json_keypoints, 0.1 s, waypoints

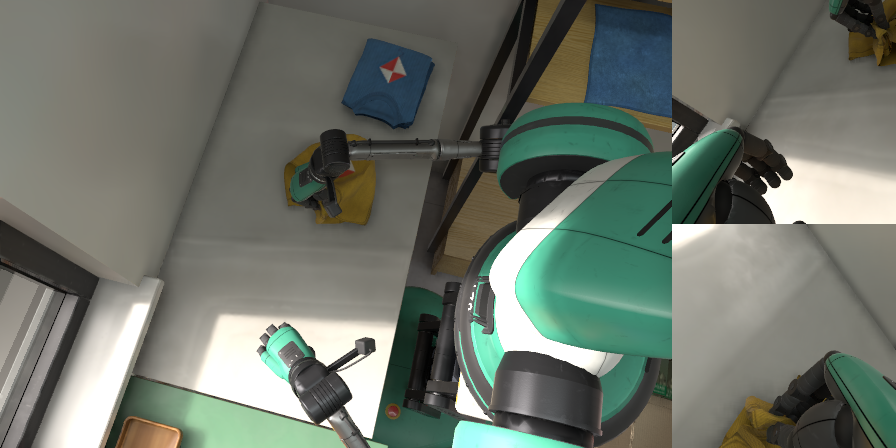R 383 -226 80, -33 -11 -94, 90 27 -35, 0, tips 15 38 125, 22 53 126, 4 51 127, -13 48 122, -28 49 109. L 352 96 144, 4 -2 -100, -81 58 -4, 40, tips 15 -20 124, 21 -74 126, 4 -74 125, -12 -75 122, -27 -76 110. Base. Camera 247 195 1199, 8 -32 -94, -97 -24 0
{"right": {"points": [422.5, -212.6, 192.9, 374.0, -228.2, 83.8, 392.0, -222.8, 76.8], "thumb": [15.0, 37.9, 125.2], "index": [21.8, 52.6, 126.2], "middle": [3.5, 51.4, 126.7], "ring": [-12.9, 47.5, 121.7], "little": [-28.0, 49.3, 108.7]}, "left": {"points": [347.6, 98.5, 263.4, 327.6, 113.6, 142.3, 376.2, 78.8, 144.7], "thumb": [14.7, -19.6, 124.3], "index": [20.6, -74.2, 125.8], "middle": [4.1, -74.4, 125.5], "ring": [-12.4, -74.7, 121.6], "little": [-27.4, -76.3, 109.6]}, "base": [0.0, 0.0, 0.000]}

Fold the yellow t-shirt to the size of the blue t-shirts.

{"right": {"points": [452.6, -203.6, 196.1, 397.8, -228.1, 91.7, 414.1, -220.4, 83.2], "thumb": [21.9, 85.8, 95.3], "index": [17.9, 25.6, 112.0], "middle": [5.5, 35.7, 117.9], "ring": [-12.6, 47.3, 121.2], "little": [-27.9, 49.8, 109.2]}, "left": {"points": [329.0, 45.4, 250.1, 312.4, 63.3, 128.9, 351.9, 18.7, 131.6], "thumb": [14.8, -19.3, 124.3], "index": [20.5, -74.2, 125.8], "middle": [4.1, -74.5, 125.5], "ring": [-12.3, -74.7, 121.6], "little": [-27.4, -76.5, 109.6]}, "base": [0.2, 0.0, 0.000]}
